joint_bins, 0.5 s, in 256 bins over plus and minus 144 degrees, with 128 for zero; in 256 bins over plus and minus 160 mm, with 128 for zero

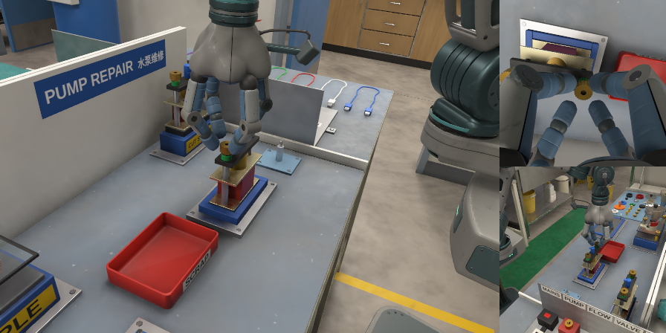R joints -11 -36 17 96 0 68 -21, 487 317 151, 0 0 -100, 37 93 0, 27, tips 0 -23 158, 23 0 157, 0 23 158, -23 0 157. Torso joints 537. Camera 186 699 408, 47 -70 -54, -80 -60 7

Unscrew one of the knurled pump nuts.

123 134 127 130 128 128 182 44 128 128 128 128 128 128 128 128 128 128 128 128 128
